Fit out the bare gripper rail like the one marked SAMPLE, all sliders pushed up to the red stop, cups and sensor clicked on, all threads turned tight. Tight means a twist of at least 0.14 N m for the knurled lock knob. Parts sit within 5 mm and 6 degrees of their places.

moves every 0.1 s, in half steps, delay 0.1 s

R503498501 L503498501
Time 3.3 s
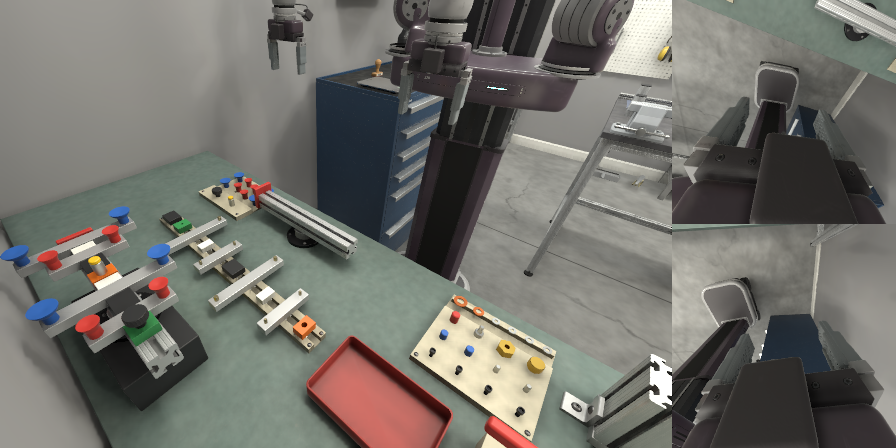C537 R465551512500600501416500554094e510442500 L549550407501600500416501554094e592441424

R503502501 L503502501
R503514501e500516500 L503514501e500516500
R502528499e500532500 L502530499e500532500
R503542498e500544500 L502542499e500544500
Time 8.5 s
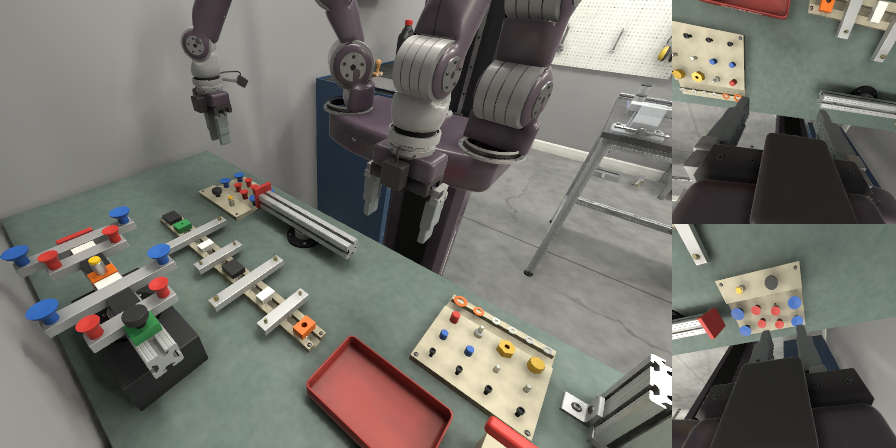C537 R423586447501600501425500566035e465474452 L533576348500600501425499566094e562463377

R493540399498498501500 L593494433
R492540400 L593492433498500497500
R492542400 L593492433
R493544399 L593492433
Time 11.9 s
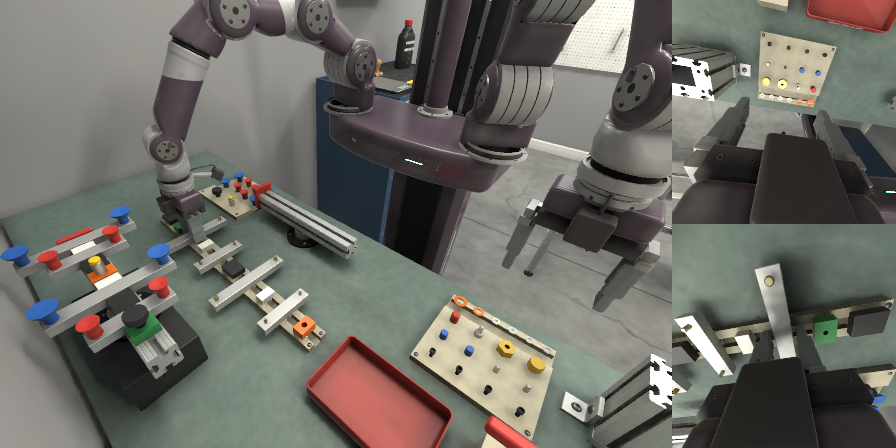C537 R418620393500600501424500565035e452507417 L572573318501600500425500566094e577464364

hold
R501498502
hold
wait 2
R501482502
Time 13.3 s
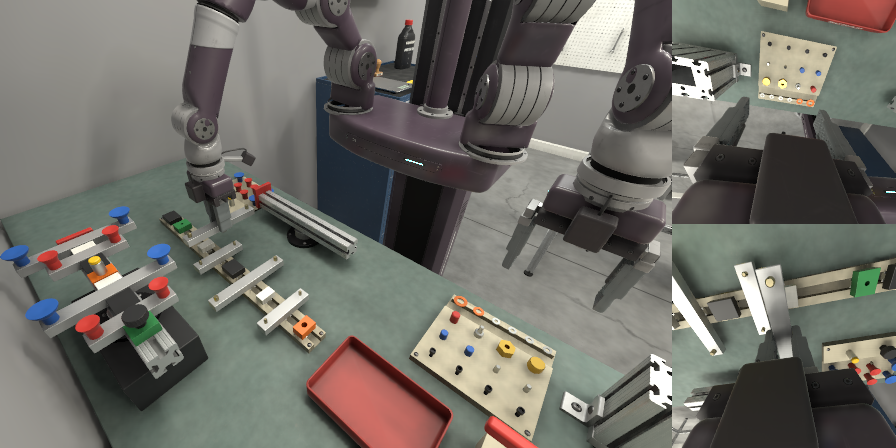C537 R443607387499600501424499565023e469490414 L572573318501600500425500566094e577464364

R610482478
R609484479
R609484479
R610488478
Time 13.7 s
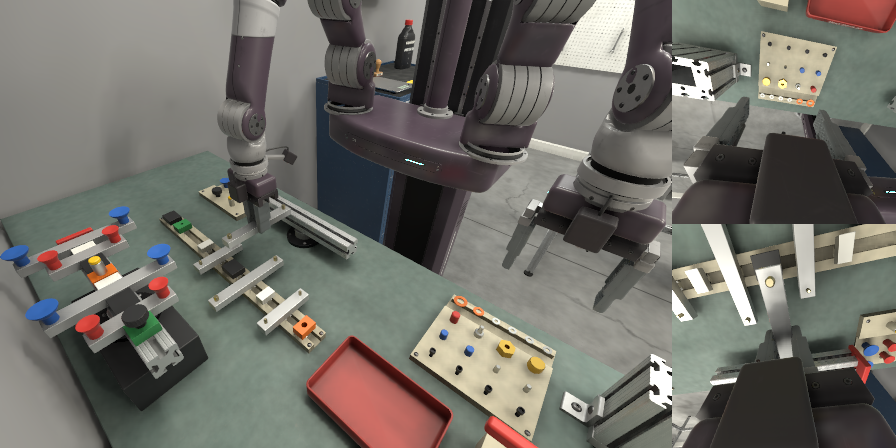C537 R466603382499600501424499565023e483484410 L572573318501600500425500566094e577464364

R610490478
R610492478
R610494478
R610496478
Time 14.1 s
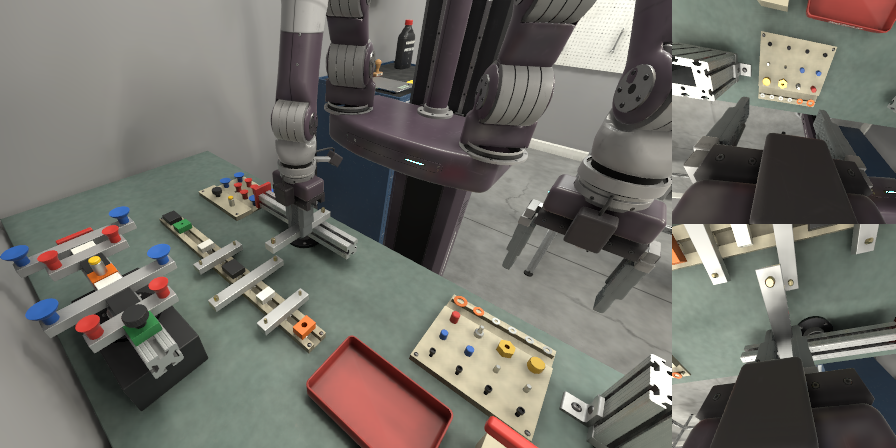C537 R489602377499600501424499565023e498482407 L572573318501600500425500566094e577464364

R609498479
R604502480
R595504480
R575508485
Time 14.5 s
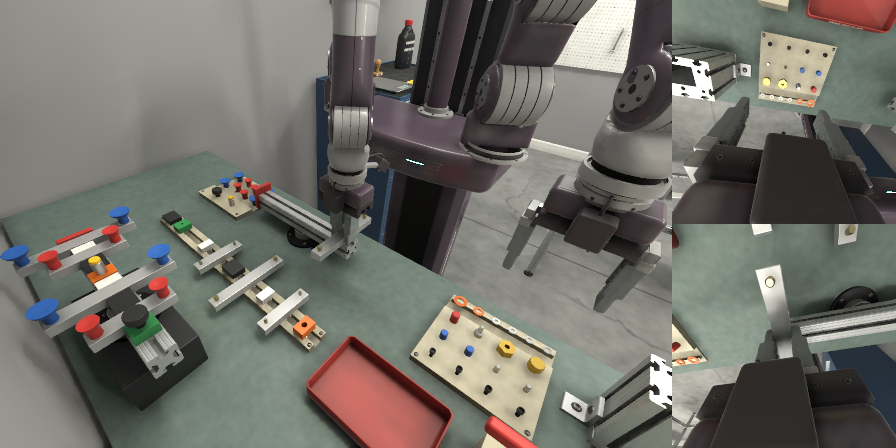C537 R511603372499600501424499565023e511483404 L572573318501600500425500566094e577464364

R553510492
R523510503
R498506508
R492502510
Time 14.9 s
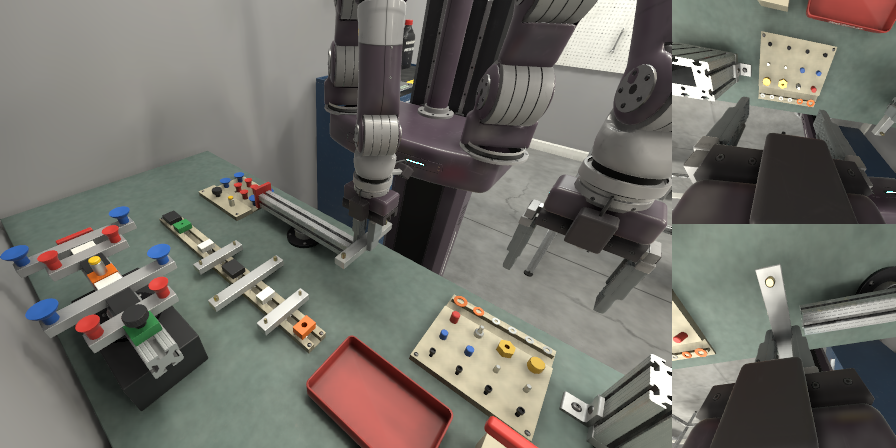C537 R517605371500600500424500565023e515485403 L572573318501600500425500566094e577464364

R496498505500502500500
hold
hold
hold
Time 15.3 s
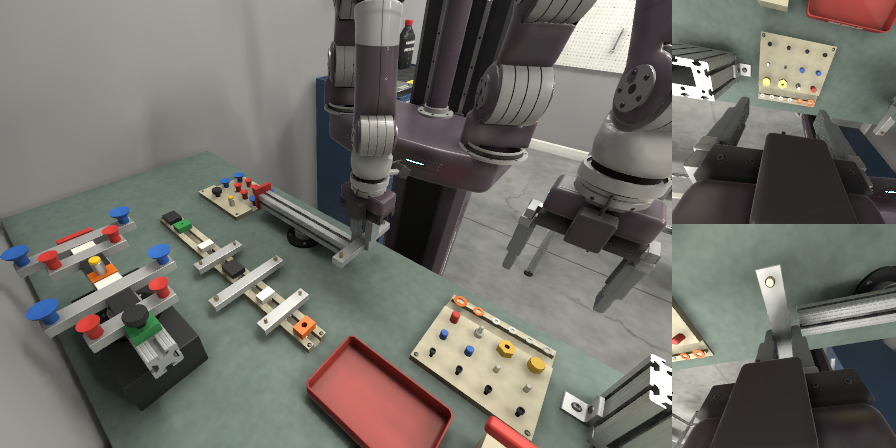C537 R517605371500600501424500565023e515485403 L572573318501600500425500566094e577464364

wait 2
R498498504
R494502506
R492504507500498500500
R492504510
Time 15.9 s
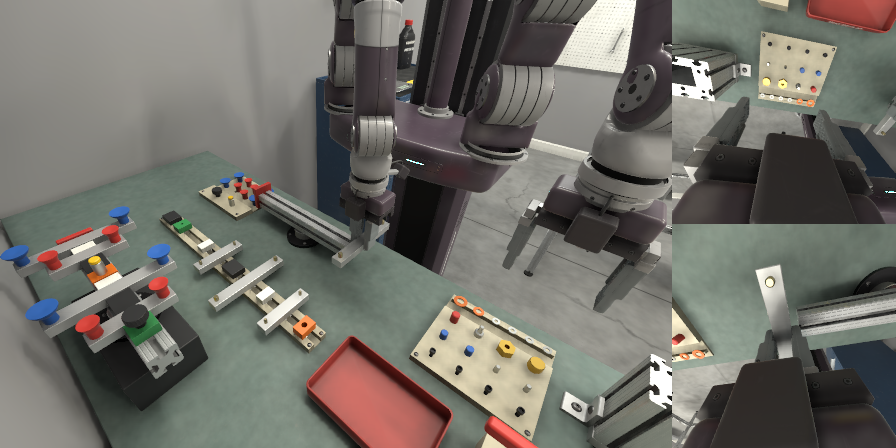C537 R516605372500600501424500565023e514485402 L572573318501600500425500566094e577464364

R492502510
R492500510
R493500509
R495502508
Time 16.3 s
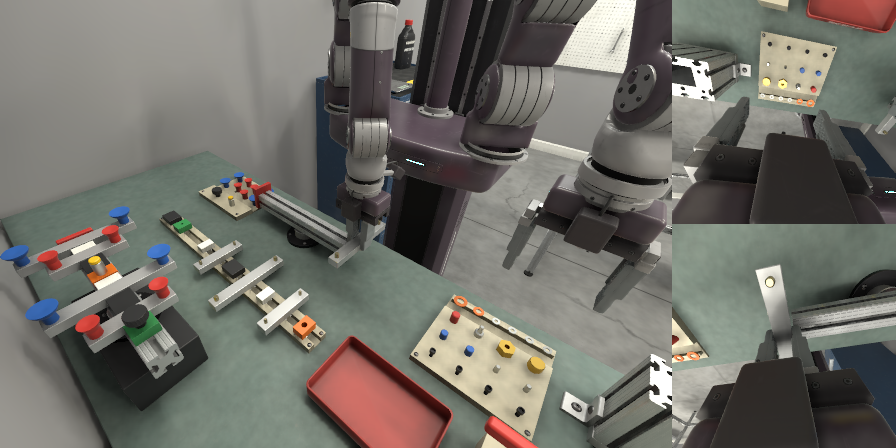C537 R514606373500600501424500565023e513486402 L572573318501600500425500566094e577464364

R496504505
hold
R495500503
R494500501
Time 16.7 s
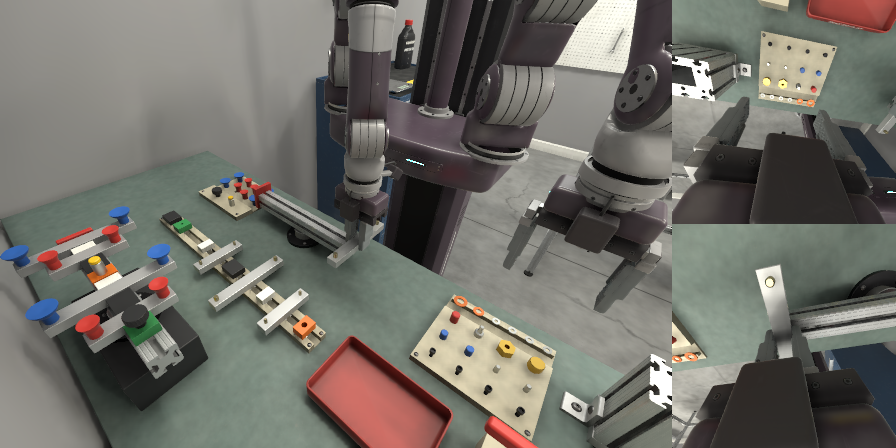C537 R514607374500600501424500565023e513486402 L573573318501600500425500566094e577464364

hold
R495502503
R497500502
R496500505
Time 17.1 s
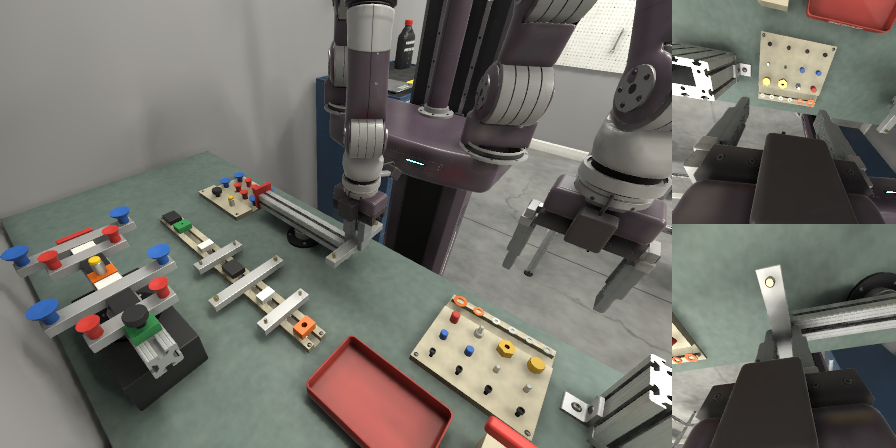C537 R513607373500600500424500565023e512486402 L572573318501600500425500566094e577464364

R493500509
R491500512
R492500510
R492500510
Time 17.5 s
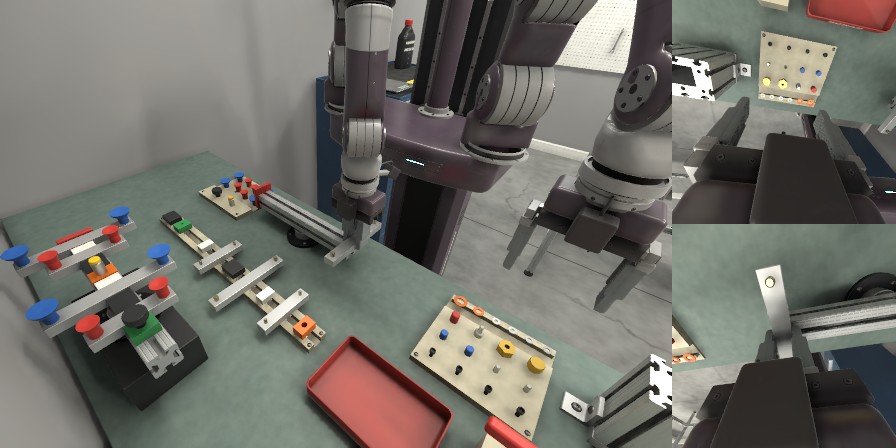C537 R512607375500600500424500565023e512485403 L572573318501600500425500566094e577464364

R492500510
R492500510
R492500510
R492500510
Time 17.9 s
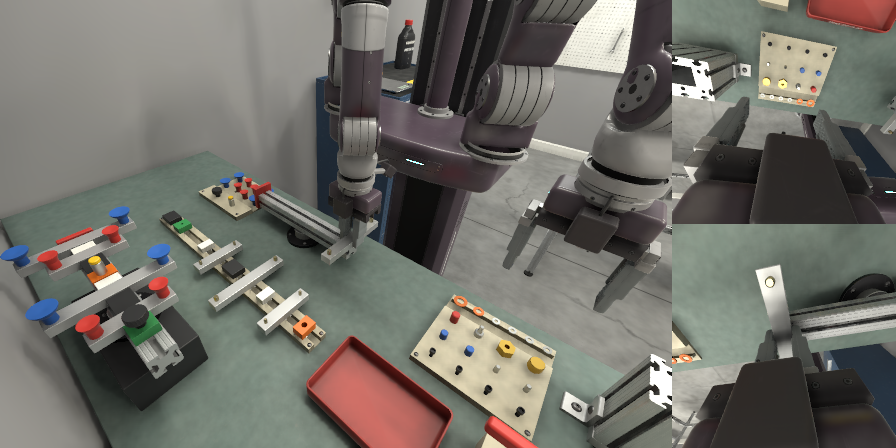C537 R511607376500600500424500565023e510485403 L572573318501600500425500566094e577464364

R492500510
R492500510
R492500510
R492500510
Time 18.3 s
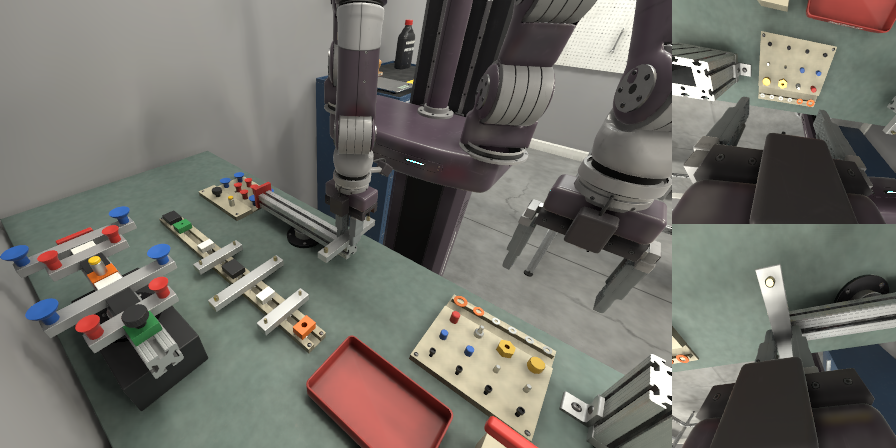C537 R509607377500600500424500565023e509485404 L572573318501600500425500566094e577464364

R492500510500500500510
R495500508500500500509
hold
hold
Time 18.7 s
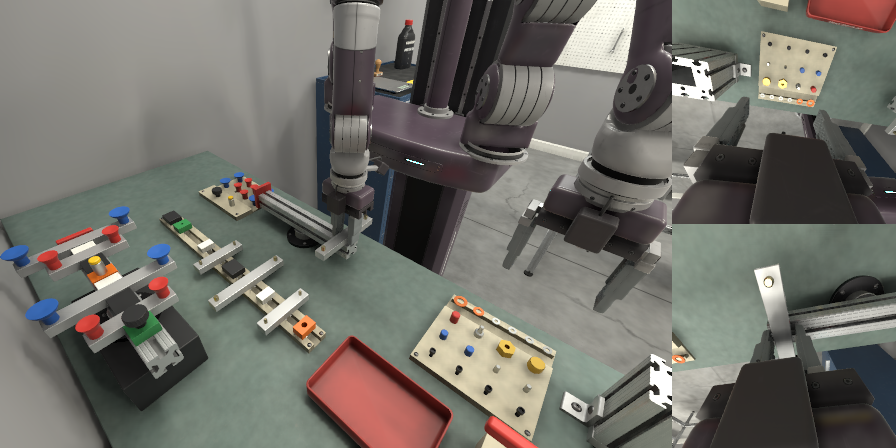C537 R508607379500600501424500565032e509485404 L572573318501600500425500566094e577464364

hold
hold
R498484501
R495470499
R476460484
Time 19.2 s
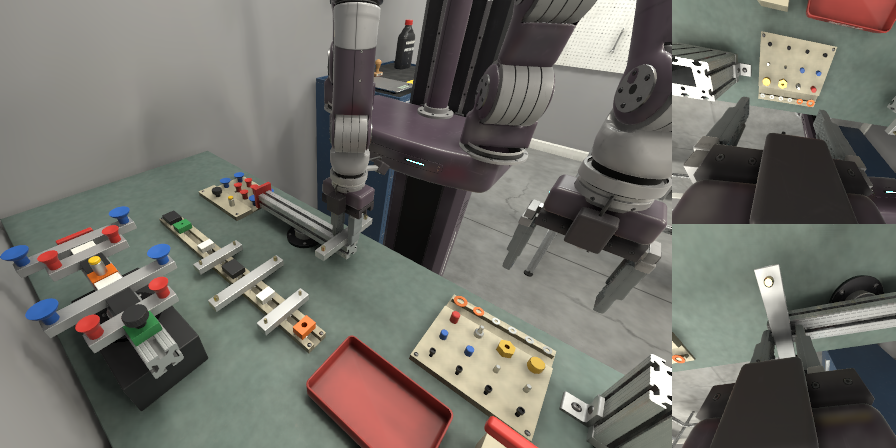C537 R508605378500600500424500565032e509482406 L572573318501600500425500566094e577464364

R455458468
R434472451
R423494441
R419514439
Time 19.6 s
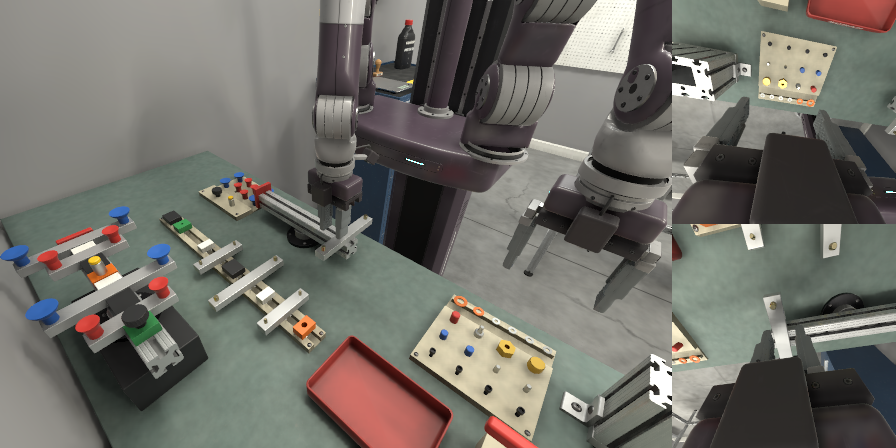C537 R497598370501600501424500565032e501482405 L572573318501600500425500566094e577464364

R419528439499500503500
R420536440
R424540443
R434538451
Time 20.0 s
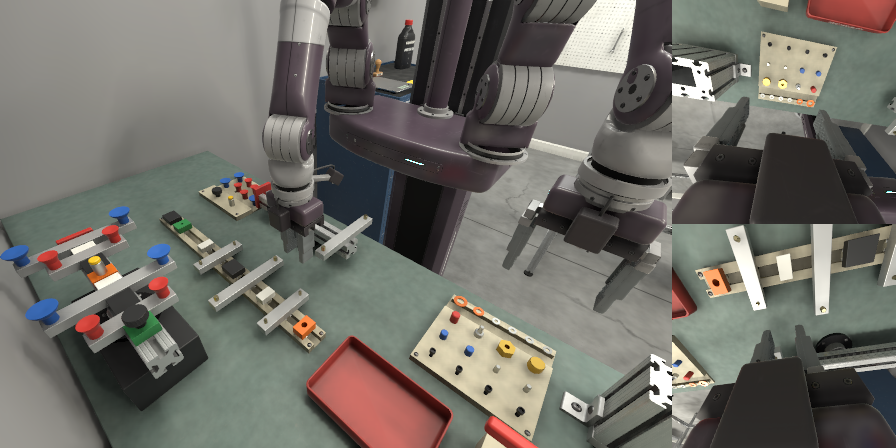C537 R480605357500600501424499565032e491494397 L572573318501600500425500566094e577464364

R446534460
R463526473
R478516483
R491506493
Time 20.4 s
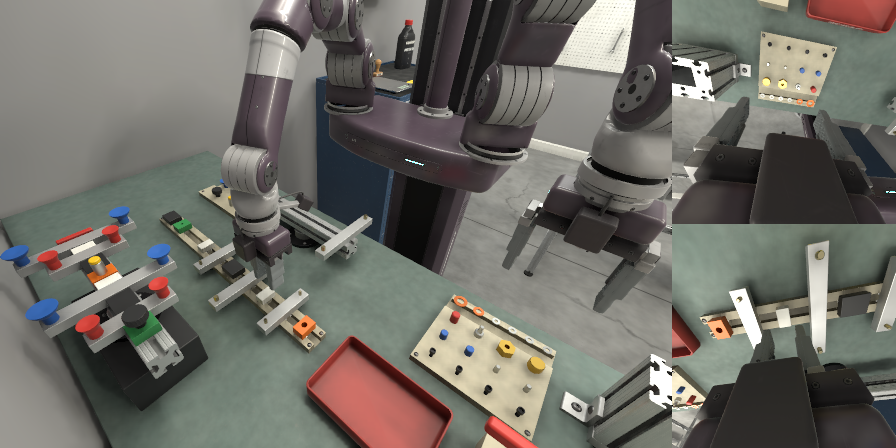C537 R469611349500600501424499565032e486503393 L572573318501600500425500566094e577464365

hold
hold
hold
hold
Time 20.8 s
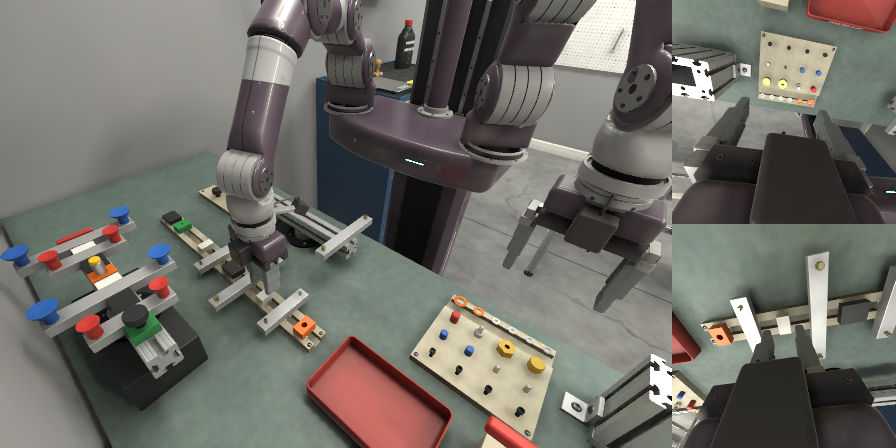C537 R469612349499600501424499565032e486503393 L572573318501600500425500566094e577464364

hold
R498512501497500499500
R498524501
R498528501
R499528503
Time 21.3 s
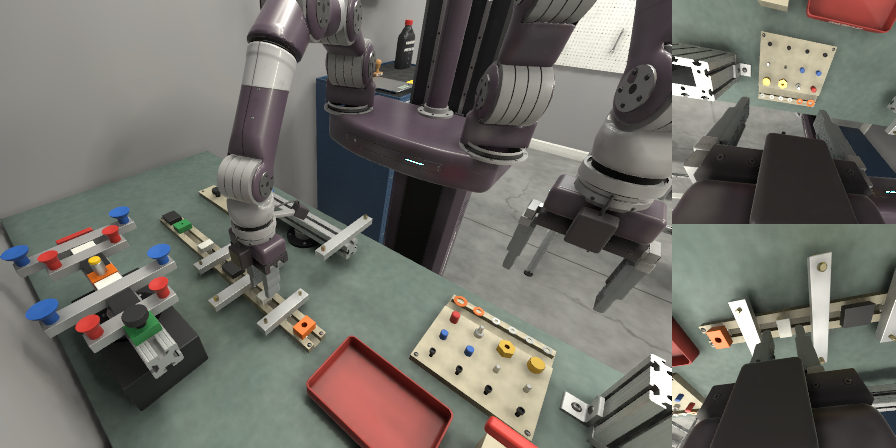C537 R469615348500600500424500565032e485506392 L572573318501600500425500566094e577464364

R499524503
R499518503
R499510503
R499504503
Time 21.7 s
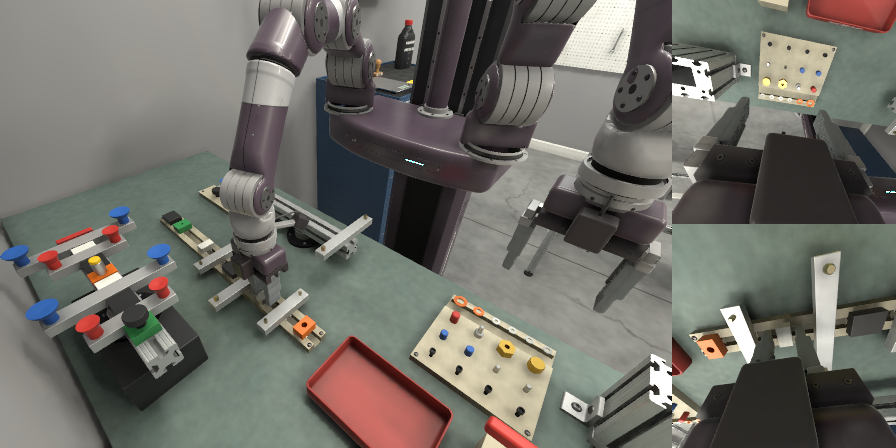C537 R468620348500600500424500565032e485509391 L572573318501600500425500566094e577464364

hold
hold
R501498502500500500468
hold
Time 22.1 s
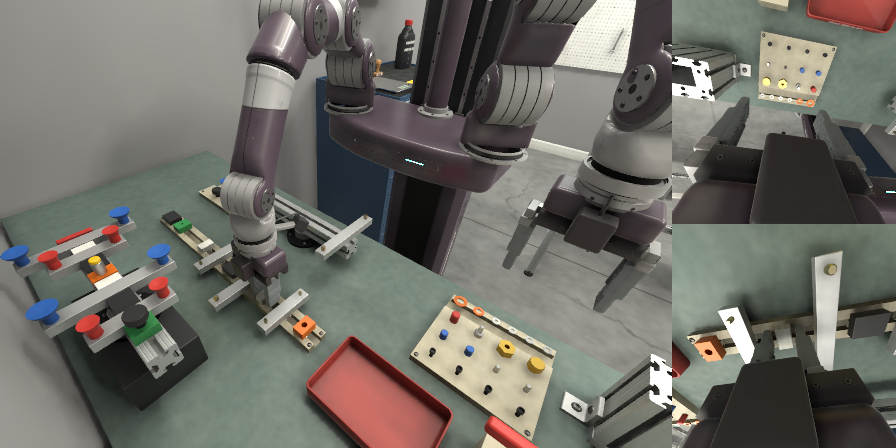C537 R468620348500600500424500565029e485510391 L572573318501600500425500566094e577464364

hold
hold
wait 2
R499482503
R503462505
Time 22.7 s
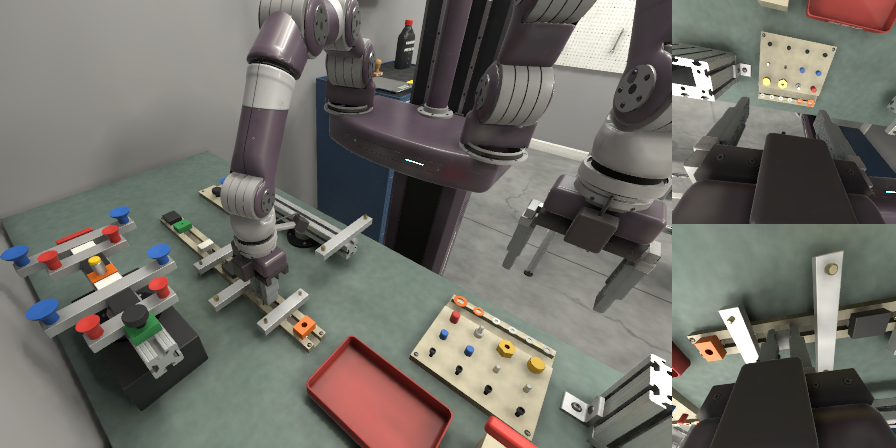C537 R468619348500600500424500565019e485509391 L572573318501600500425500566094e577464364

R520440514
R540426525
R562422533
R577430540
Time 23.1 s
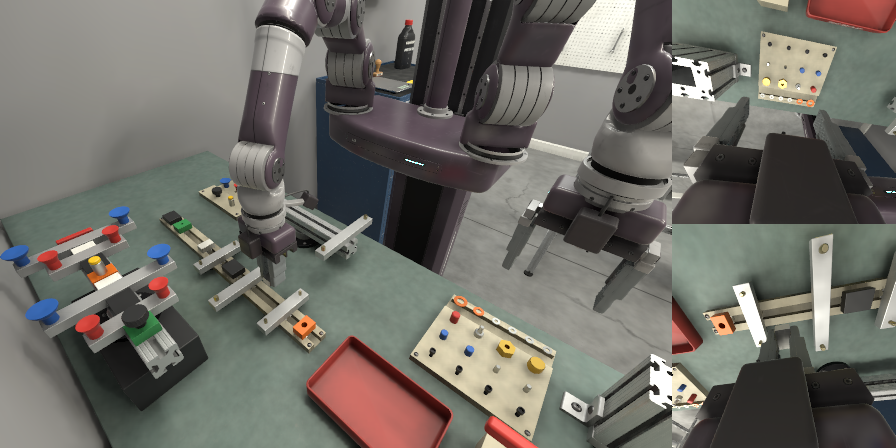C537 R476605352499600499424500565019e491495396 L572573318501600500425500566094e577464364

R588444545
R592458550
R597474554
R601490552
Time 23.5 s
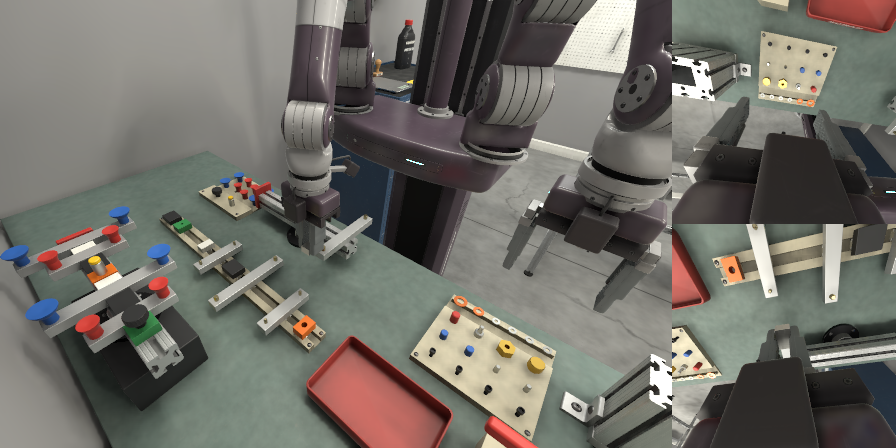C537 R495596361499600499424500565019e502483404 L572573318501600500425500566094e577464364

R599510553
R591526548
R567540534
R539548523
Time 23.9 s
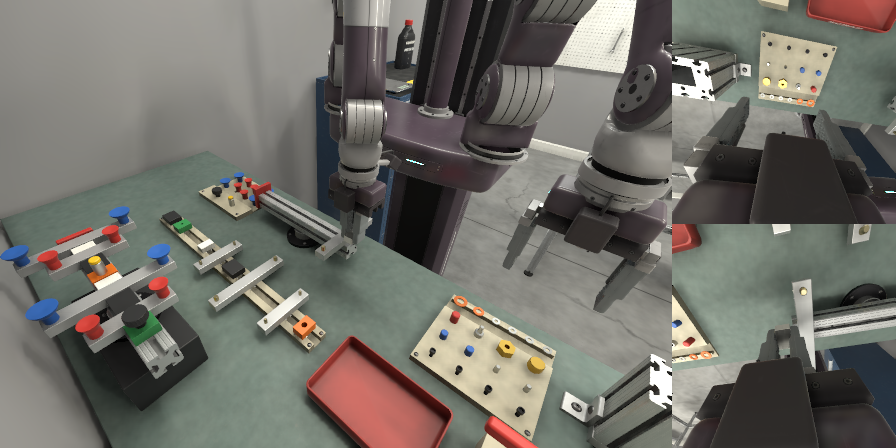C537 R514601370499600500424500565019e513483405 L572573318501600500425500566094e577464364

R510536517499502498500
R493518516
hold
R497500507
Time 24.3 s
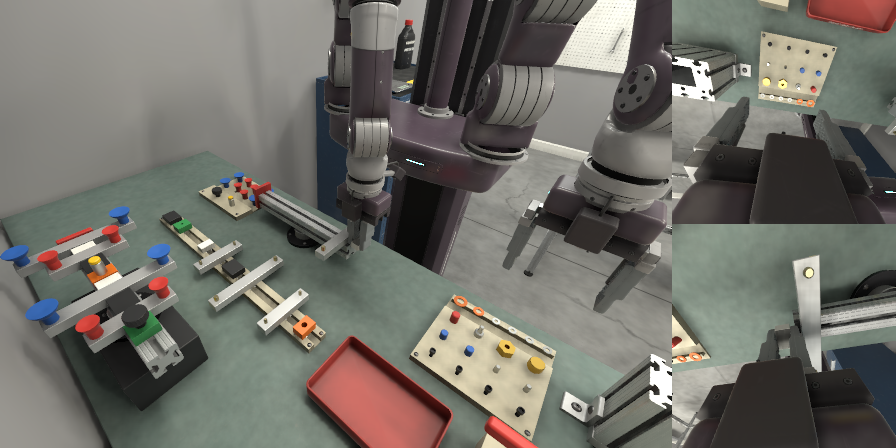C537 R515606373500600499424501565019e513486403 L572573318501600500425500566094e577464364

hold
hold
hold
R496498505
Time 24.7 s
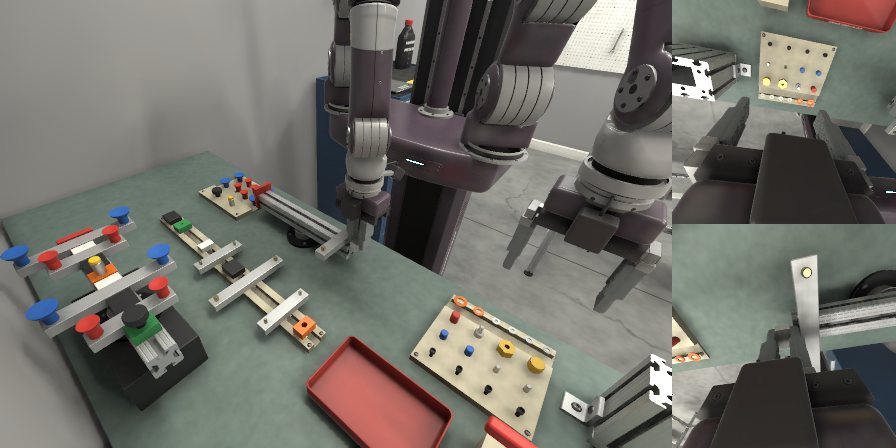C537 R515606373500600499424500565019e513486403 L572573318501600500425500566094e577464364

R492500510
R492502510500498500500
R495504508
R498504504
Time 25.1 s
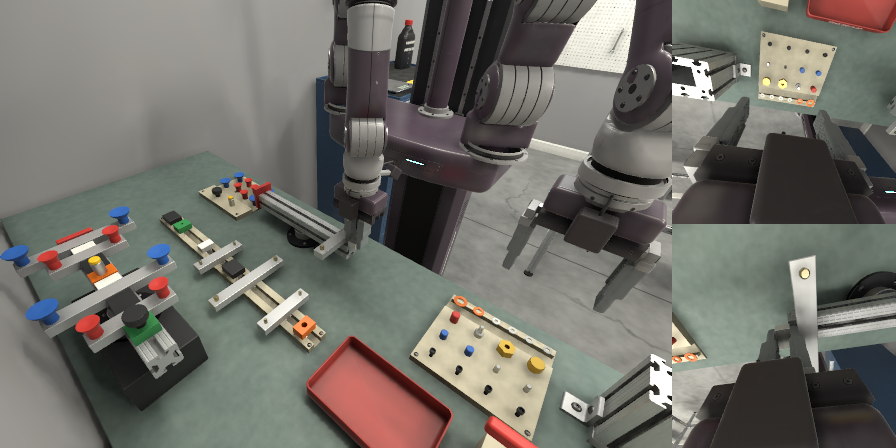C537 R513607374500600499424500565019e513486403 L572573318501600500425500566094e577464364

R498504501
R496504500
hold
R495502499
hold
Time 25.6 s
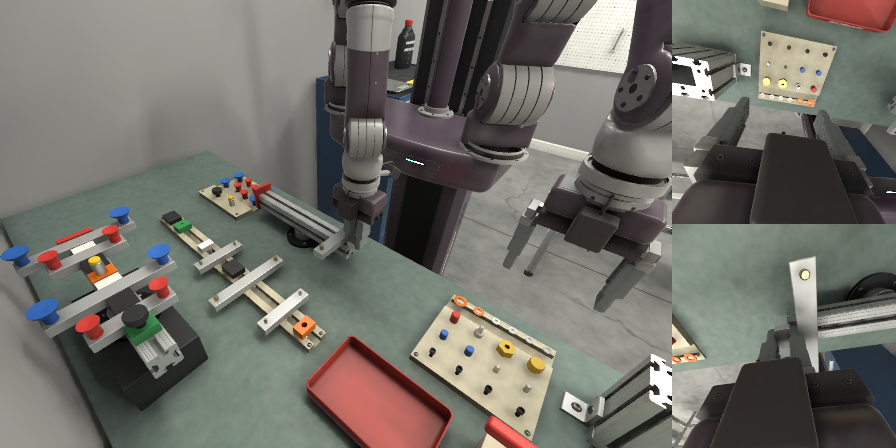C537 R513607374500600500424500565019e512486403 L572573318501600500425500566094e577464364

R494502501
R494502506
R491502508
R490502511
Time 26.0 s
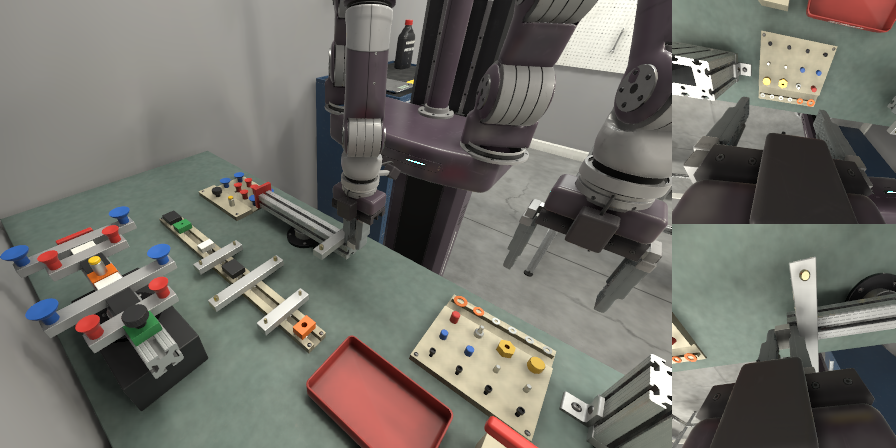C537 R513607374500600499424501565019e512486403 L573573318501600500425500566094e577464364

R489502509
R489502509
R489502509
R489502509
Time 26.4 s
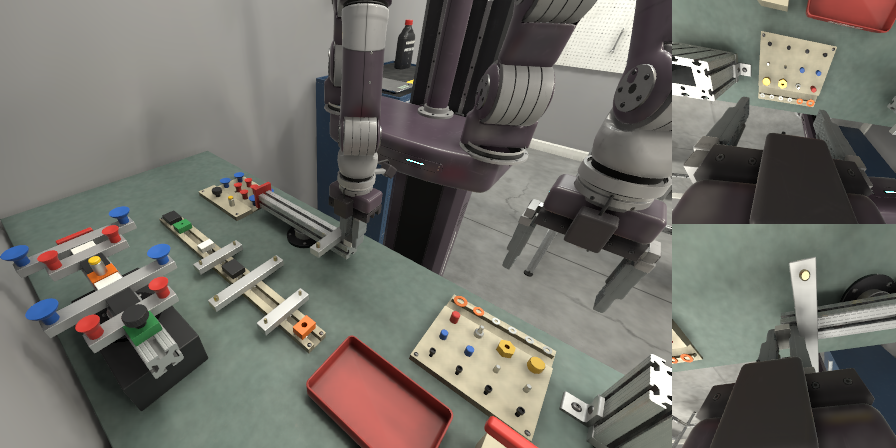C537 R511607376500600499424501565019e511485404 L572573318501600500425500566094e577464364

R489502509
R489502509
R489502509
R489502509500500500510
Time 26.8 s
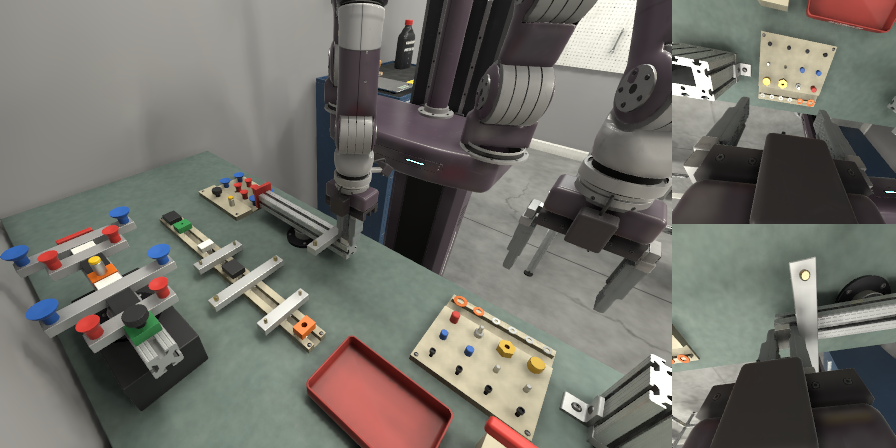C537 R509607377500600499424501565019e509485404 L572573318501600500425500566094e577464364

R492502507
R496500505
hold
hold
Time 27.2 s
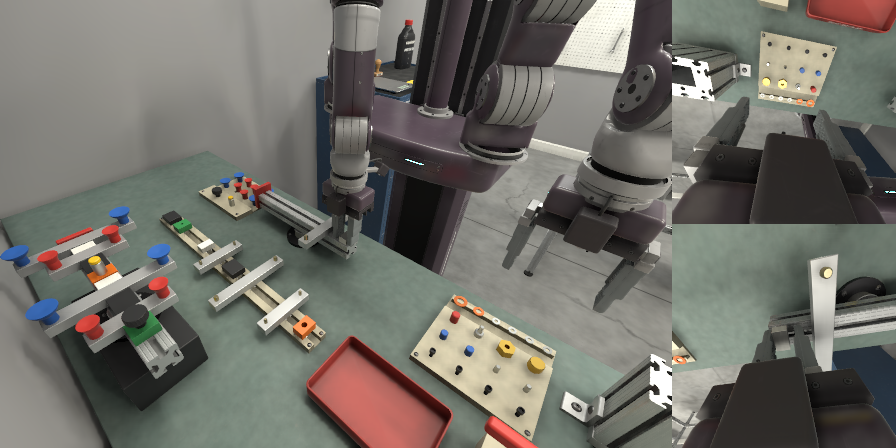C537 R508607378500600500424500565029e509485404 L572573318501600500425500566094e577464364

hold
hold
R499484503
R497470499
R485462483
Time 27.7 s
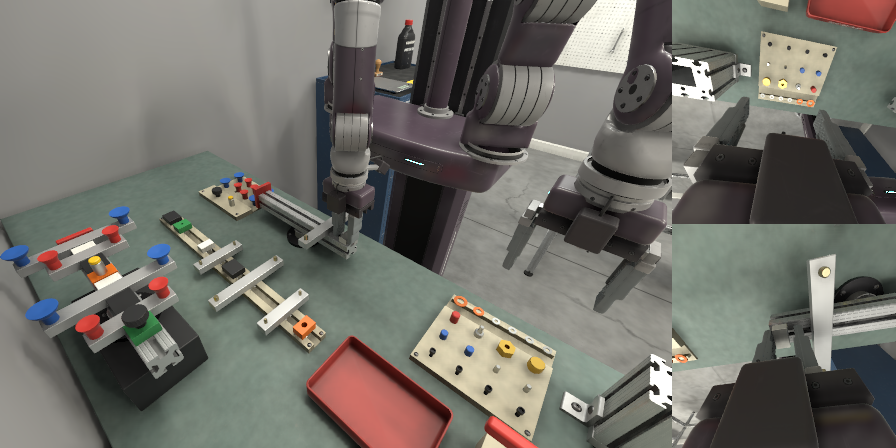C537 R508604378500600499424501565029e509483406 L572573318501600500425500566094e577464364

R470466462500500500506
R454480439
R439496422
R436510417
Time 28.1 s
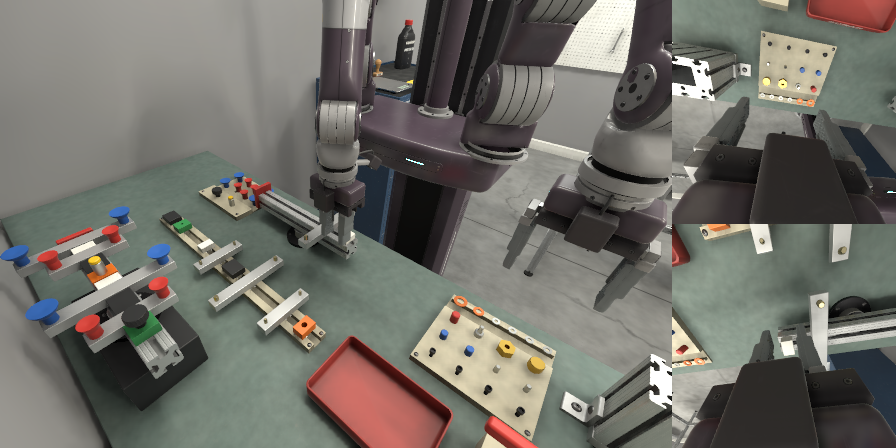C537 R499600366500600500424500565035e504484403 L572573318501600500425500566094e577464364

R436518417
R438526420
R440532424
R449536435
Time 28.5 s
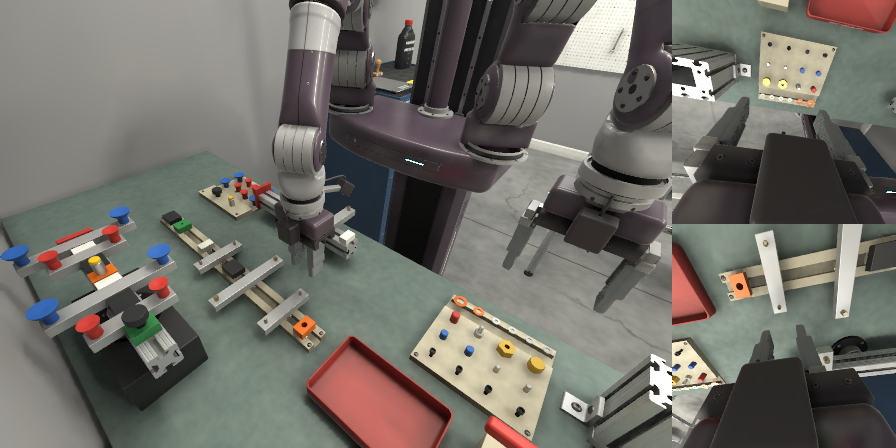C537 R485605348501600501424500565035e496496394 L572573318501600500425500566094e577464365

R459536447
R474528464
R484518481
R493508492
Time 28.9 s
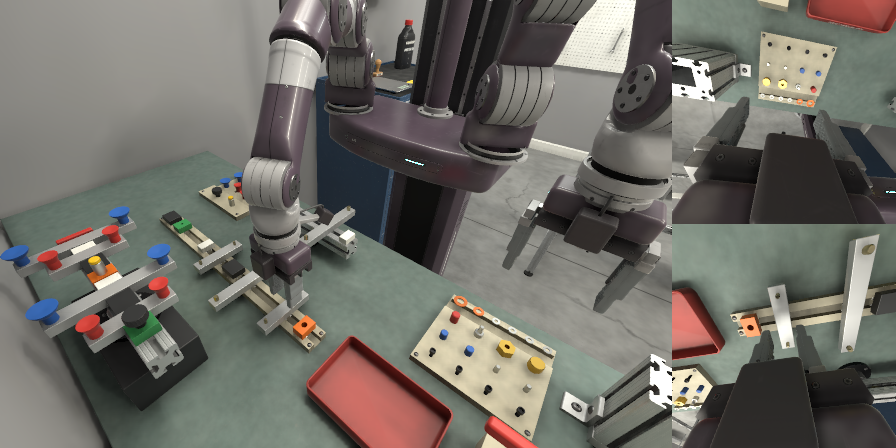C537 R479611340500600500424500565035e492506389 L572573318501600500425500566094e577464365

hold
hold
hold
R498512501
R498524501499500503500
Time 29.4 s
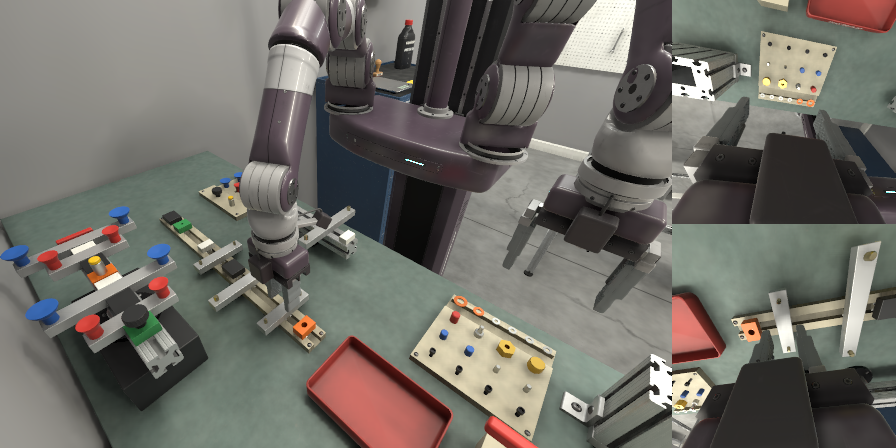C537 R479612339500600500424500565035e492507389 L572573318501600500425500566094e577464365

R498530501
R501528502
R499522503
R499518503
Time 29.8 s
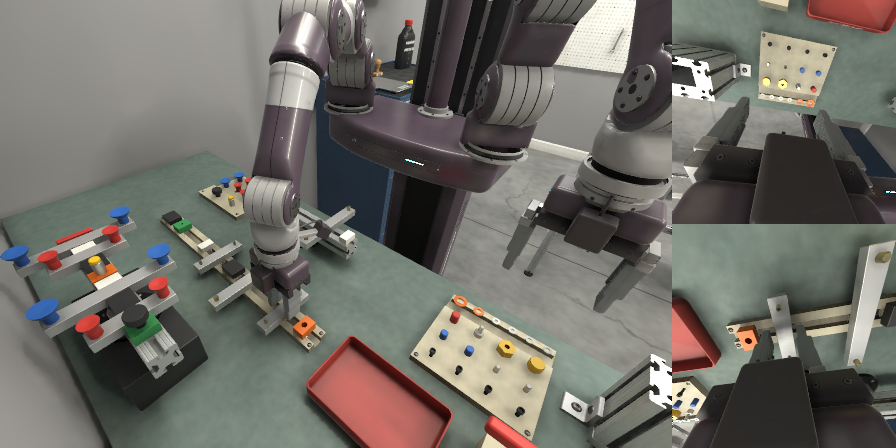C537 R479618339499600500424499565035e492512387 L572573318501600500425500566094e577464365

R499510503
R501504502
hold
R499500503
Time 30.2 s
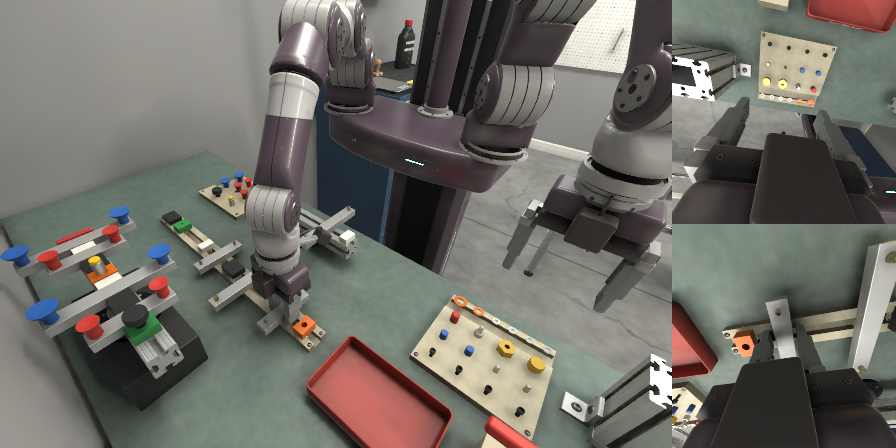C537 R479621339499600500424499565035e492513387 L572573318501600500425500566094e577464365

R499500503500500500465
hold
hold
hold
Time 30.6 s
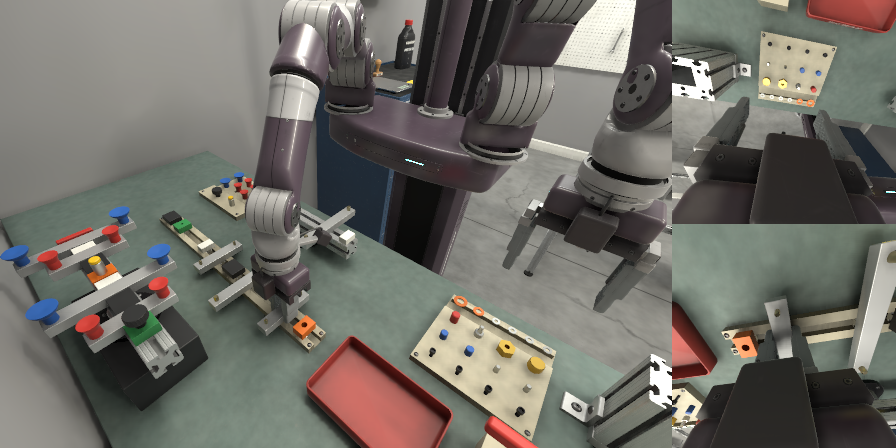C537 R478621339499600500424499565023e492514387 L572573318501600500425500566094e577464365

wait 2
R499484503
R503470505
R514460515
R528458528
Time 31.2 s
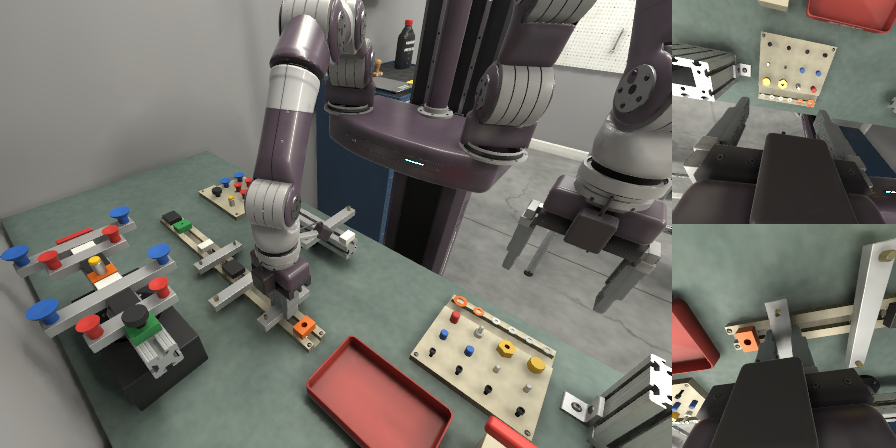C537 R480616340499600500424499565023e493509388 L572573318501600500425500566094e577464365

R548456546
R565460559
R574466565
R576472569
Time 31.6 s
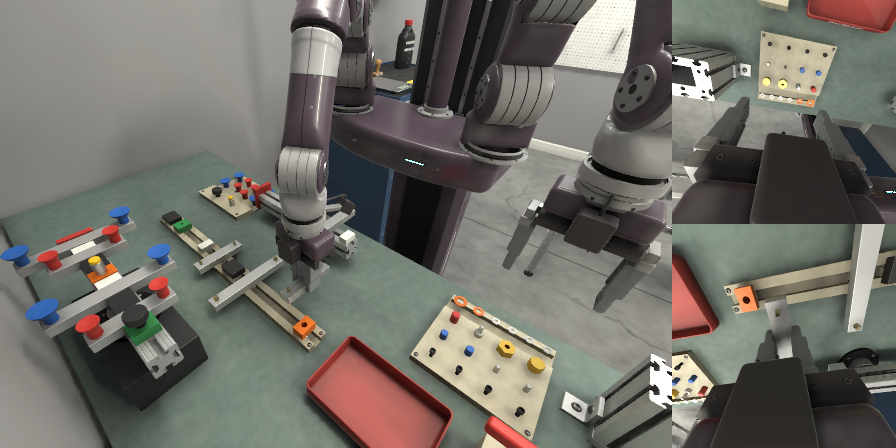C537 R492608351498600499424499565023e500496394 L572573318501600500425500566094e577464364

R576476569
R576482569
R574490565
R565496559e540476516 Le500502500
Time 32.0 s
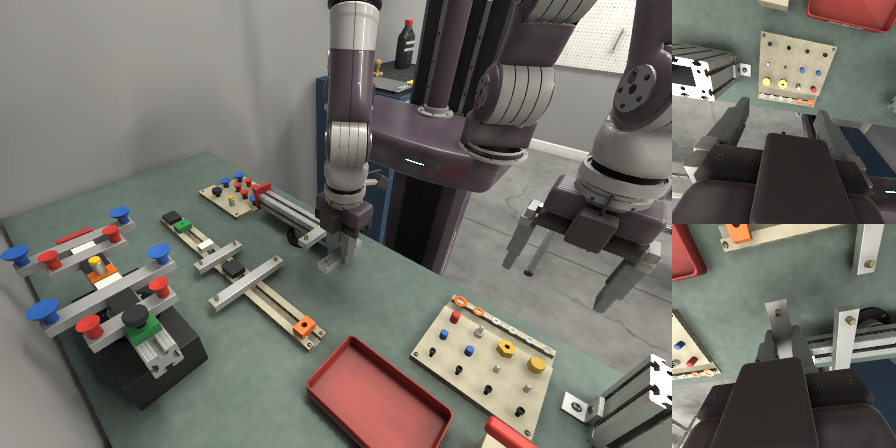C537 R508605364498600499424499565023e510487401 L572573318501600500425500566094e577464364

R551504546
R534510533
R512510523
R494506517
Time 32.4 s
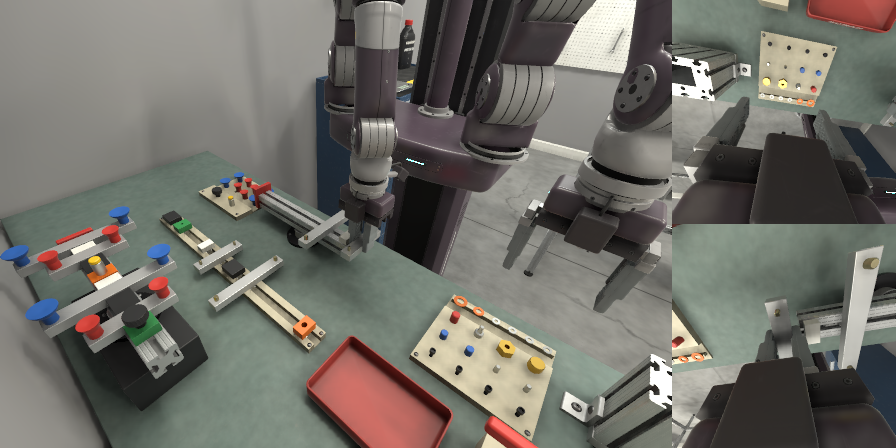C537 R516606372499600500424499565023e515486402 L572573318501600500425500566094e577464364

R490502511
hold
hold
hold
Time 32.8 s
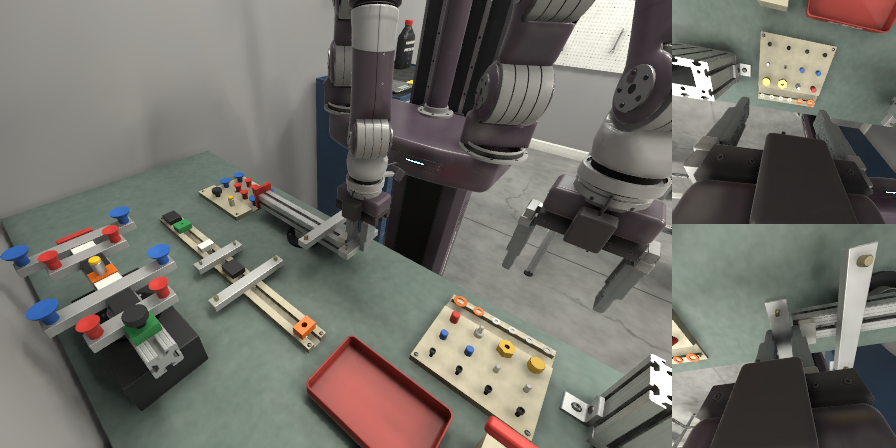C537 R515607373499600500424499565023e514486402 L572573318501600500425500566094e577464365

R498498504
R495498508
R493500509
R494504506
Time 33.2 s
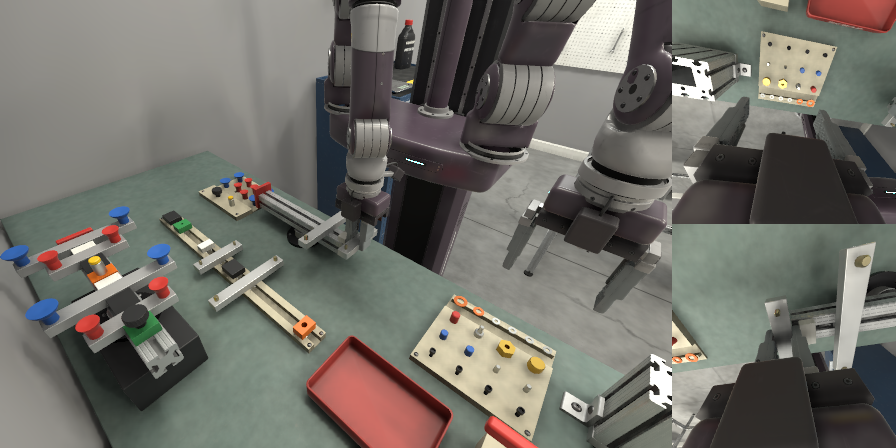C537 R514607373499600500424500565023e513486402 L572573318501600500425500566094e577464365

hold
R497502502
hold
R496502500
hold
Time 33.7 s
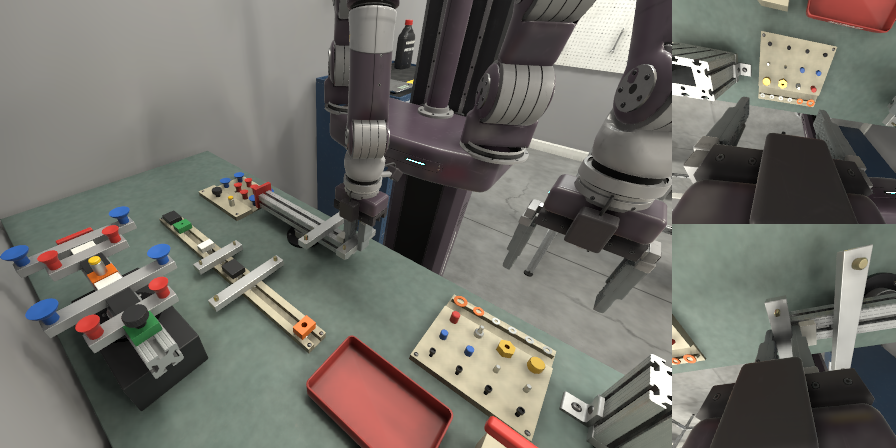C537 R513607373499600500424499565023e513486402 L572573318501600500425500566094e577464365

R496500500
R497500502
R494500506
R492500510
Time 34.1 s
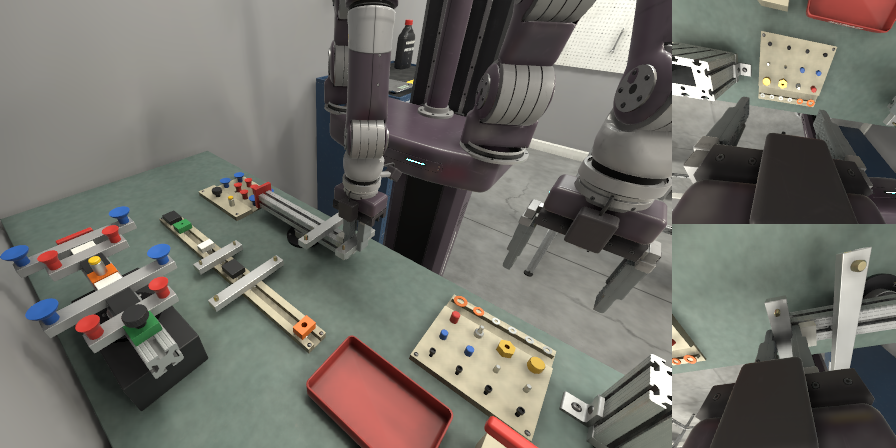C537 R513607374499600500424500565023e513486402 L573573318501600500425500566094e577464365

R490500511
R492500510
R493500509
R493500509
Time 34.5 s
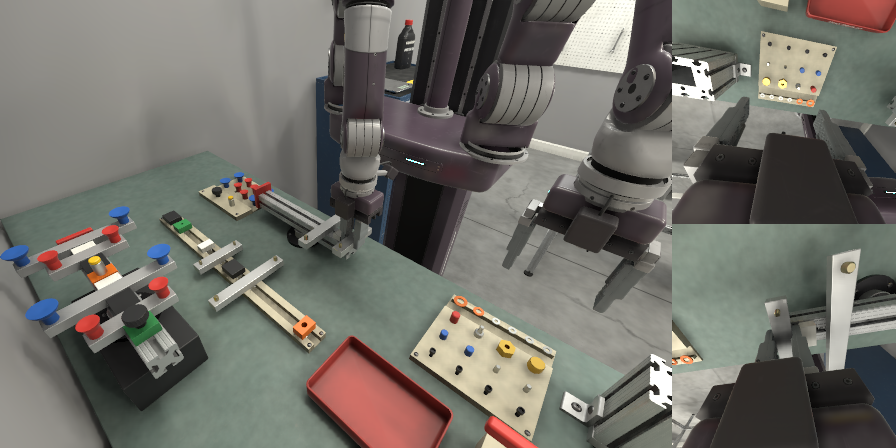C537 R511607375499600500424500565023e512485403 L572573318501600500425500566094e577464365

R492498510
R492498510
R492498510
R492498510
